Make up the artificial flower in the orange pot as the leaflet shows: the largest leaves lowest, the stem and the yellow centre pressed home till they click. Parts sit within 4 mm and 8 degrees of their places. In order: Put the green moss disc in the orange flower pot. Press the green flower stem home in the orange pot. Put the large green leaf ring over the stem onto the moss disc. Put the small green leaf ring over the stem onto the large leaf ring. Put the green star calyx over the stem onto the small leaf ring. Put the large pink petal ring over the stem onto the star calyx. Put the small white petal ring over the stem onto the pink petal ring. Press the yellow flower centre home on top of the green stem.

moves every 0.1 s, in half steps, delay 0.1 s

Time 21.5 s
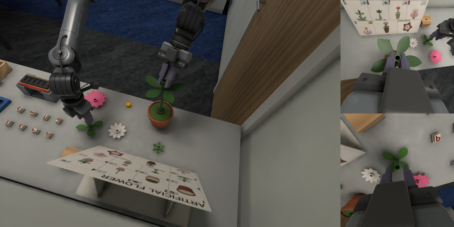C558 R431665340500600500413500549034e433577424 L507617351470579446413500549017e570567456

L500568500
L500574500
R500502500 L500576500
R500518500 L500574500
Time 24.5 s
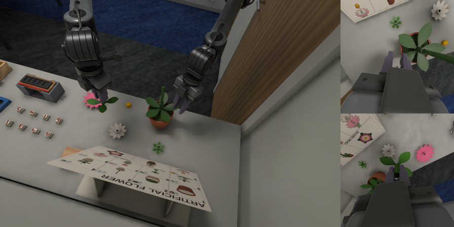C558 R455629344500600499419500559016e429575431 L525646344481595475429505570026e574575437

R594444516502510501500e490510455 L540520452521522481500
R599452515500510500500e503512450 L538522451518520481500
R602462515501510498500e514514446 L538528454518518481500
R605470517501508498500e528514445 L537532458517516483500
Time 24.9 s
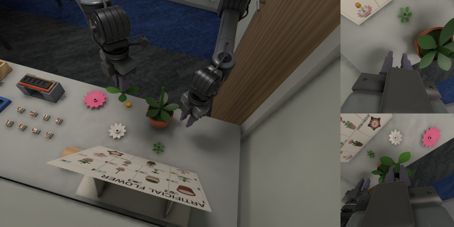C558 R475616347499600499424500565016e426577422 L533650333492599491442503582026e567579420

R608480517501506498500 L525536466511510491500
R607488519501506498500 L515536482
R588492516 L508522494
R563496511 L503506497
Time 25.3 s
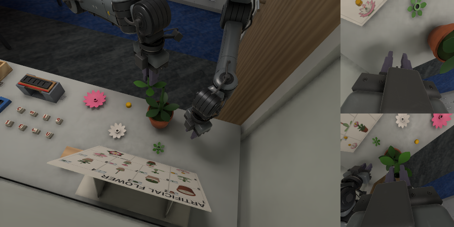C558 R498611351500600500428500569016e434579409 L539658326500600500449500586026e567579406

R533500504
hold
R500500500
hold
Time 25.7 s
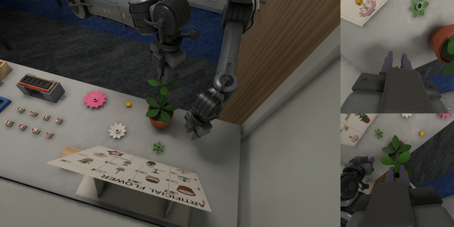C558 R507610352500600500428500569016e438580405 L539659325500600500449500586026e567579406

R500502500
R500506500
R500510500
R500512500
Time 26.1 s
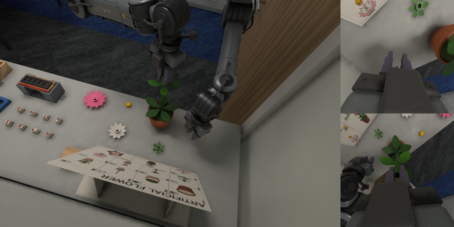C558 R507611352500600500428500569016e438580405 L539659325500600500449500586026e567579406

R500512500
R500512500
R500512500
hold
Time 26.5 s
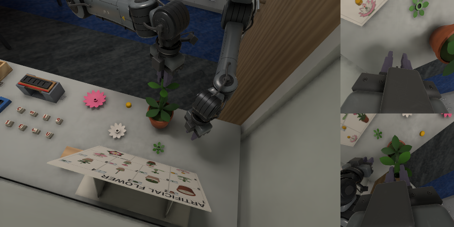C558 R507614352500600500428500569016e438580406 L539659325500600500449500586026e567579406

hold
hold
R500514500
R500530500
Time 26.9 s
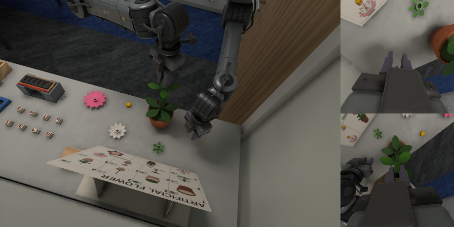C558 R507614352500600500428500569016e437580406 L539659325500600500449500586026e567579406

R500548500
R500562500
R500568500
R500566500
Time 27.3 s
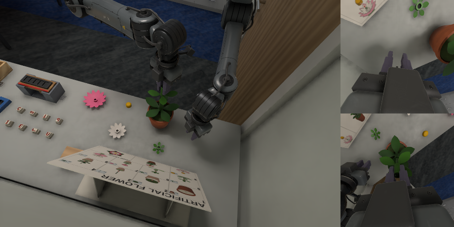C558 R507626352500600500428500569016e436580406 L539659325500600500449500586026e567579406

R500552500
R500534500
R500516500
R500506500
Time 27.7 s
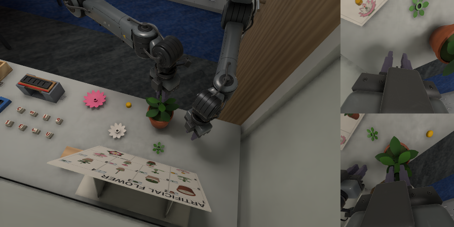C558 R507636352500600500428500569016e435580406 L539659325500600500449500586026e567579406

hold
hold
R500500500500500500515
R500500500500500500510
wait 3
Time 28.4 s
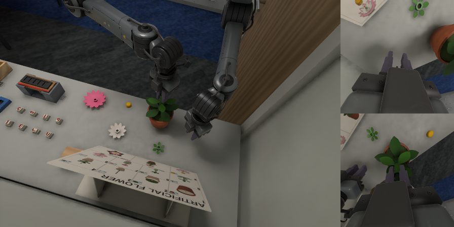C558 R507637352500600500428500569023e435580406 L539659325500600500449500586026e567579406

hold
R500486500
R500464500
R500438500
